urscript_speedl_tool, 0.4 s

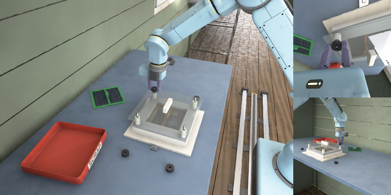R 44 487 746, 1 100 0, 90 -1 -45, 25. Base. Camera 585, 0 58 81, 100 0 0

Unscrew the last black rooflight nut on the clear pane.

speedl(in_tool([0.021, -0.006, 0.000, 0.01, 0.00, -1.78]), a=5)
rq_move(129)
set_base([0.000, 0.000, 0.000])
